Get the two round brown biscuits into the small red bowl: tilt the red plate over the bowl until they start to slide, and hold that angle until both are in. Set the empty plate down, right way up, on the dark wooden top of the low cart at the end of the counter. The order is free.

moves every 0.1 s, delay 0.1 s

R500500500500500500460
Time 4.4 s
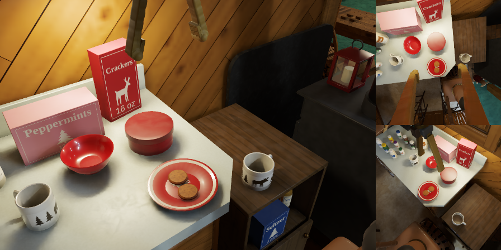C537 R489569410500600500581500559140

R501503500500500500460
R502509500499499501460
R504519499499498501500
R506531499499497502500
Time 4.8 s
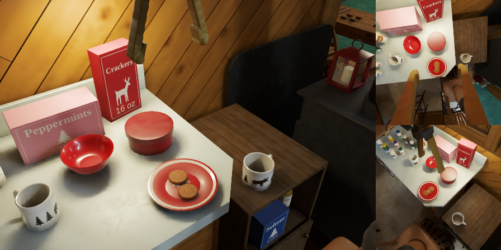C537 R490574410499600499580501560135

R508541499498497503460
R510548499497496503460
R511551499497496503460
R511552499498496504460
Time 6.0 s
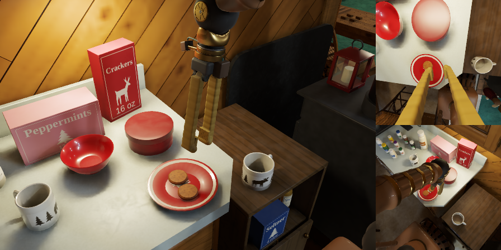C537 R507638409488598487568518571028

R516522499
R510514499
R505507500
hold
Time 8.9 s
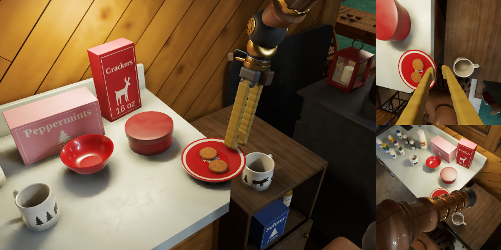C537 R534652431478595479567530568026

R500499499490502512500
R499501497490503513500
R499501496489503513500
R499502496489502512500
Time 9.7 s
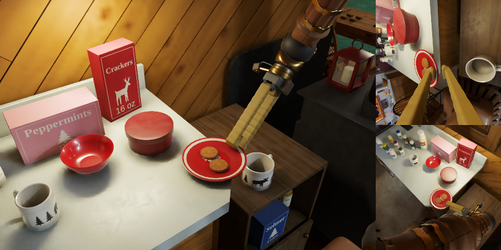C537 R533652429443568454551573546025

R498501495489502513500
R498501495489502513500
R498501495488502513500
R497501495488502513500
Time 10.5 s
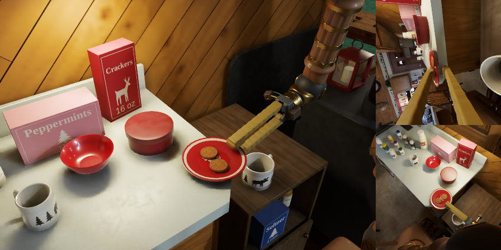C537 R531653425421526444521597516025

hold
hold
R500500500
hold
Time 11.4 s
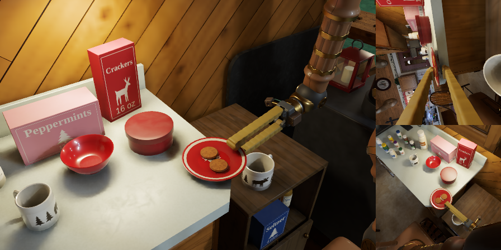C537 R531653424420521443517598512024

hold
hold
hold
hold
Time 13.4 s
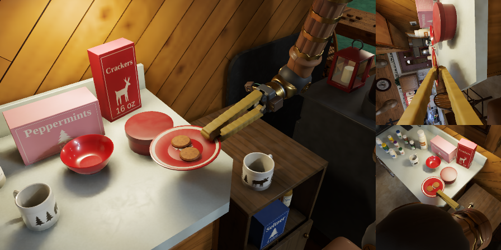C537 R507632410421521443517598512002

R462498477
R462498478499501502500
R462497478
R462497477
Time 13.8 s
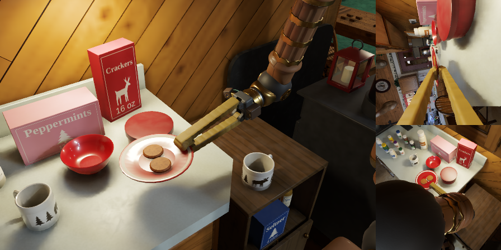C537 R490631400420521443517598512002

R464498479
R468498482
R476498486499500501500
R485499491
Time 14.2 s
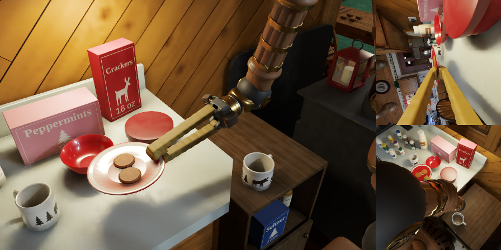C537 R475631391420520443517598512002

R493499496
hold
R500499500
hold
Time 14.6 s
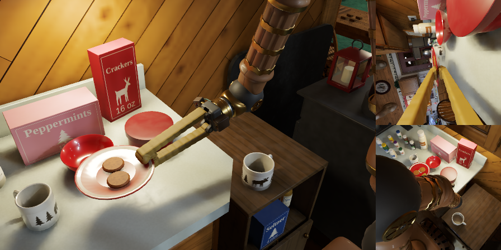C537 R472630389420520443516598511002

hold
R499500501
R498499503498500500500
R495499506496499498500
R492499510494498496500
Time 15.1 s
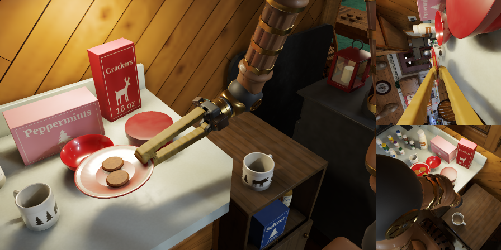C537 R471631390421520442518598509002

R489498514492497495500
R488498515491498495500
R489498514491499494500
R491496511491499494500
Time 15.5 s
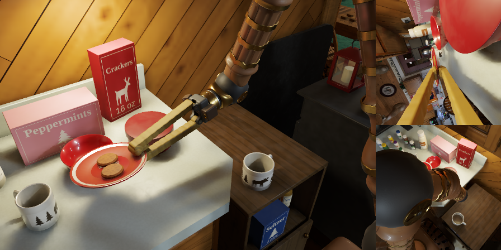C537 R466630397426520436528596498002

R494495508491500494500
R496495506491501494500
R497495504491500494500
R497494503491500494500
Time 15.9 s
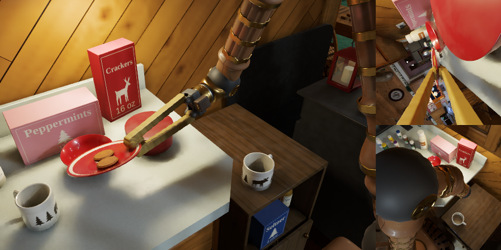C537 R463628399428519433538591486002

R497493503491500494500
R497492503492500494500
R498493503492500495500
R498494503493500496500
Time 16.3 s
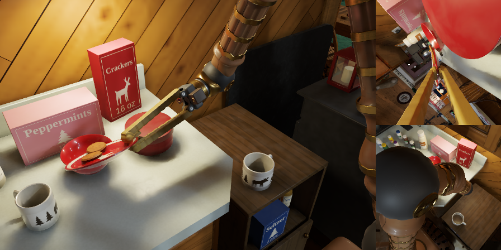C537 R462625401430518431547585475002

R498495502494500497500
R499496501496500498500
hold
R500499500499500500500
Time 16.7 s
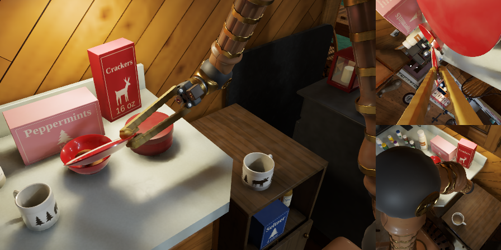C537 R462624401431517430550581471002

hold
hold
hold
hold
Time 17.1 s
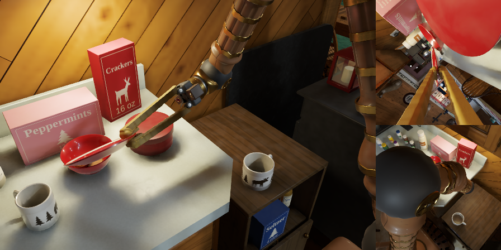C537 R462624401431517430551581470002

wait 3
R503499499501500502500
R507498498503500503500
R512496497506500505500
R518495498509500508500
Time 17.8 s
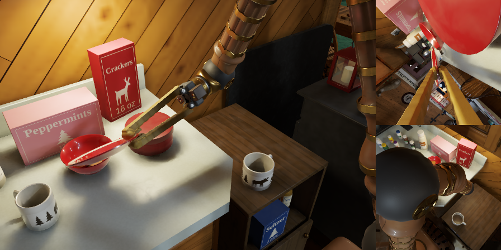C537 R465623401430518431547585475002

R524496504510502508500
R529497513510505507500
R533500524509507505500
R535502532508509504500
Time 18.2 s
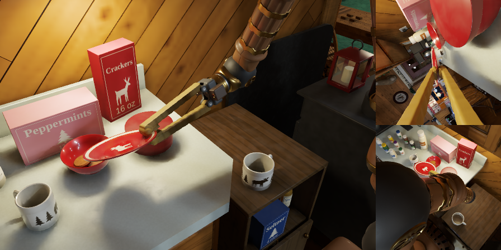C537 R477623406423521440536592485002

R537503535507510503500
R537503537507511503500
R537503537507511503500
R536503537507511503500
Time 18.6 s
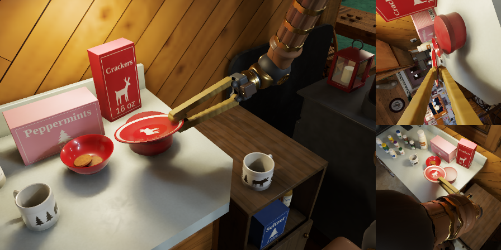C537 R494624423413522456529595490002

R537504537508511502500
R537504537508510502500
R537503538507510503500
R537503538507511503500
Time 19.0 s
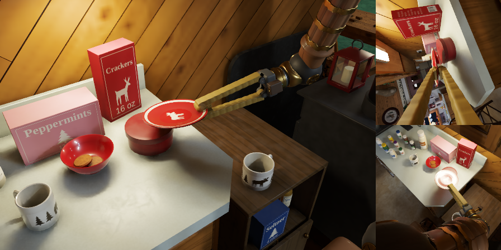C537 R510626439406522473524597497002

R537504537507512503500
R536504537506511502500
R536506538505511502500
R536507538505511501500
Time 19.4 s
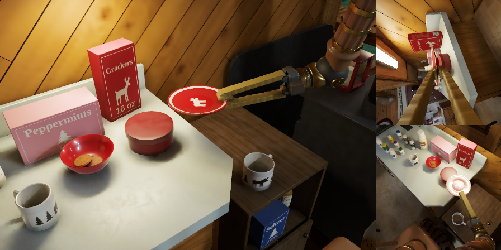C537 R527628456402521492521598502002

R536509537503511500500
R536511537502511499500
R535513538501511499500
R534515537500511499500
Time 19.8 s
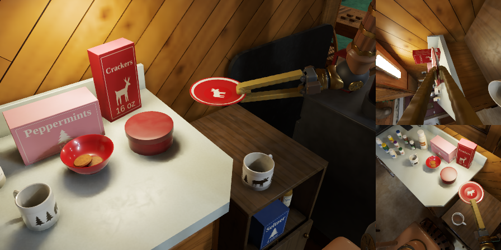C537 R543633472403521509522598502002

R532518534500511498500
R529521531499510498500
R524526526499508498500
R519530521499506497500
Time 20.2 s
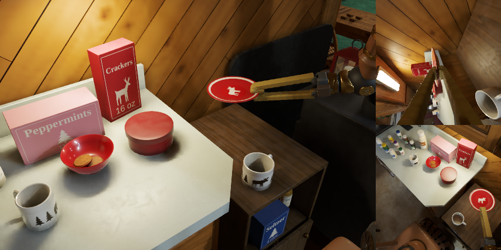C537 R555642485405524522524597499002

R514535516499505496500
R510539512499504496500
R505543507499502497500
R501546503499501496500
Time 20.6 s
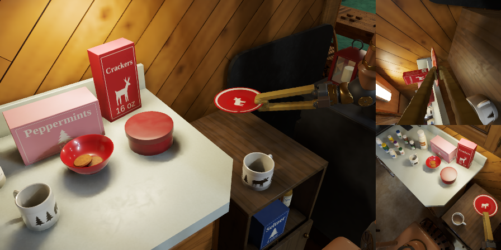C537 R560660491408529527529596496002

R499548501498500496500
R499548500498500496500
R500545500499500496500
R500540500499500496500
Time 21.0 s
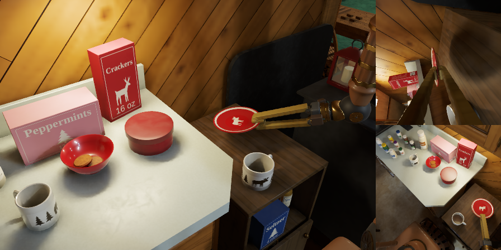C537 R560681491410535526535594494002

R499532500499500497500
R499524500
R500515500500500499500
R500509500
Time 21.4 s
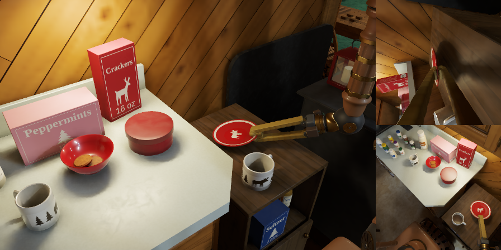C537 R559693491411538526538592493002

R500505500
R500503500
hold
hold
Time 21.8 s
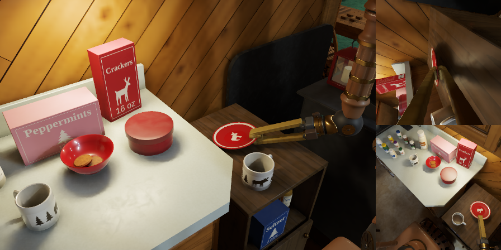C537 R559695491412539526538592493002

hold
R500499499500500500514
hold
hold
hold
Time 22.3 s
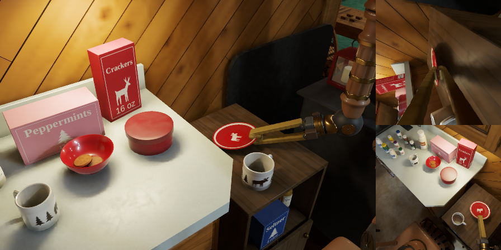C537 R559694491412539526539592493010

R500500500
hold
R501500500
hold
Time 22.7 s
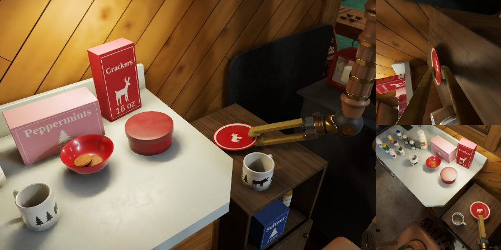C537 R559695491412539526538592493020

R503500499500500498500
R506500498499500496500
R507500498498500495500
R508500498498500494500
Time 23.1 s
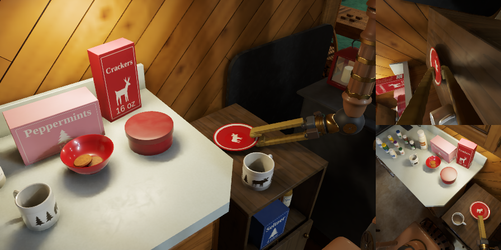C537 R562695491414543525543590491020

R509499497498500493500
R510500496498500493500
R512499497498500493500
R513498497498500494500
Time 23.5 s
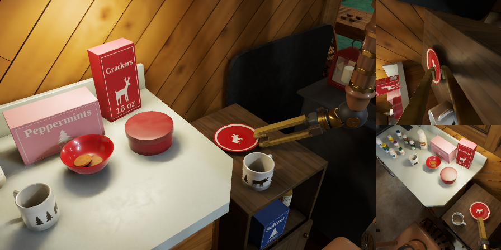C537 R566695489418552524551585489020

R510497497499500495500
R507498498499500497500
R504499499499500498500
hold
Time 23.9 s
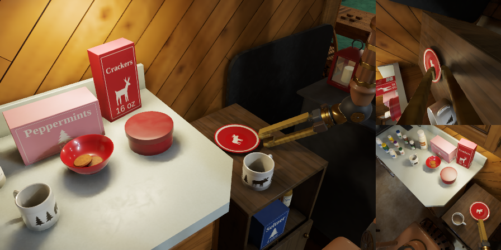C537 R569694488421557523555582488020

hold
hold
R501494500500500499540
R502487499500500499540
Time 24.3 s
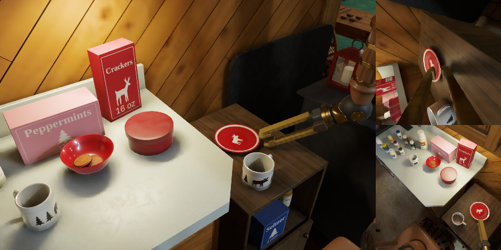C537 R570693488421557523556582488020

R504476498499500498540
R505466499499500496540
R506459499499500495540
R507456498498500495540
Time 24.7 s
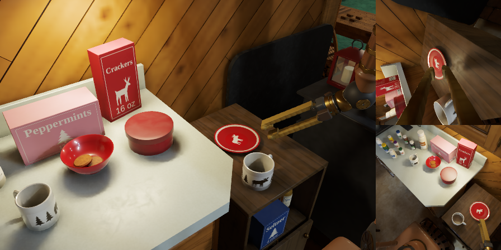C537 R572679488425562523560579487034

R506457497498500495540
R506461498499500496500
R504471499499500497500
R502482499499499498500
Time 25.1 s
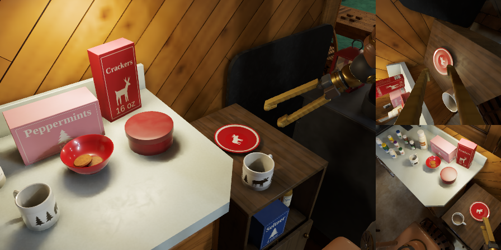C537 R574663487429567522566574485070

R501491499
hold
hold
hold
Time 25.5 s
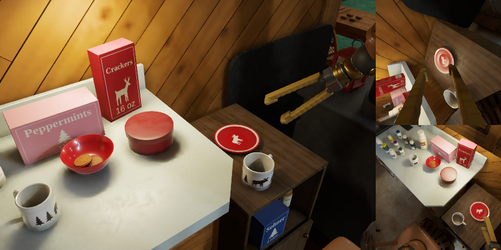C537 R575661487429568521566573485074

hold
hold
hold
hold
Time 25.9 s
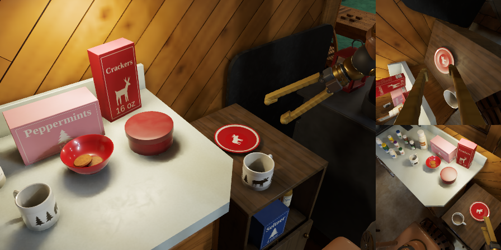C537 R575661487429568521566574485074

hold
hold
hold
hold
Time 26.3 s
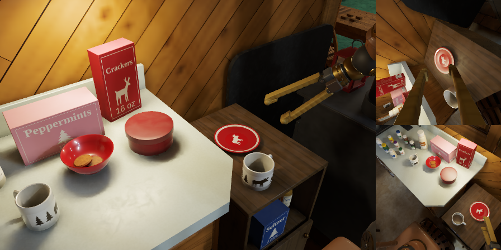C537 R575661487429568521566574485074

done
